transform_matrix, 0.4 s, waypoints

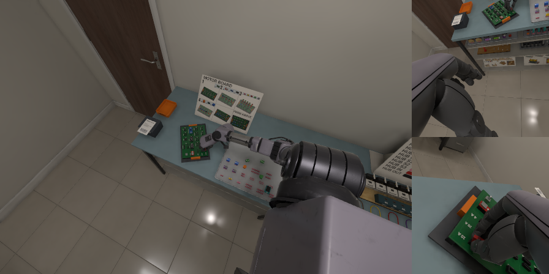R 376 -440 40, 9 -2 -100, 79 61 6, 0, tips 16 41 123, 21 55 125, 5 53 125, -12 43 56, -28 41 51. L 346 279 369, -23 8 -97, -55 81 20, 96, tips 15 12 123, 26 -105 124, 5 -106 125, -16 -106 122, -40 -102 103. Base. Head -64 60. Camera 189 -60 936, 22 -45 -87, -90 -44 0
right matrix: -0.607 0.790 0.089 0.376 0.792 0.611 -0.021 -0.440 -0.071 0.058 -0.996 0.040; gripper: 0.000; thumb: 0.016 0.041 0.123; index: 0.021 0.055 0.125; middle: 0.005 0.053 0.125; ring: -0.012 0.043 0.056; little: -0.028 0.041 0.051
left matrix: -0.803 -0.548 -0.233 0.346 -0.577 0.813 0.078 0.279 0.147 0.197 -0.969 0.369; gripper: 0.096; thumb: 0.015 0.012 0.123; index: 0.026 -0.105 0.124; middle: 0.005 -0.106 0.125; ring: -0.016 -0.106 0.122; little: -0.040 -0.102 0.103
base: 0.000 0.000 0.000
head: -1.118 1.049

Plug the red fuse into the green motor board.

right matrix: -0.606 0.792 0.078 0.375 0.794 0.608 -0.003 -0.441 -0.050 0.060 -0.997 0.040; thumb: 0.019 0.071 0.108; index: 0.020 0.037 0.117; middle: 0.005 0.037 0.116
left matrix: -0.803 -0.548 -0.233 0.346 -0.578 0.813 0.078 0.280 0.147 0.198 -0.969 0.370
